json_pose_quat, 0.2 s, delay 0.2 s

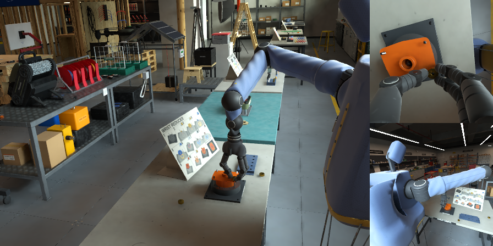R 542 -258 103, 0 1 -100, -96 28 0, 14, tips 0 -19 176, 15 17 177, -15 18 178. Base. Camera 282 1134 871, 31 -89 -33, -95 -31 -5
{"arm": {"position": [0.542, -0.258, 0.103], "rotation": [0.003, -0.600, 0.800, 0.001], "gripper": 0.014, "thumb": [0.000, -0.019, 0.176], "index": [0.015, 0.017, 0.177], "middle": [-0.015, 0.018, 0.178]}, "base": [0.000, 0.000, 0.000]}

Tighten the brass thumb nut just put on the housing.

{"arm": {"position": [0.541, -0.259, 0.103], "rotation": [0.002, -0.275, 0.961, 0.003], "gripper": 0.000, "thumb": [0.000, -0.012, 0.173], "index": [0.015, 0.012, 0.175], "middle": [-0.015, 0.012, 0.175]}}
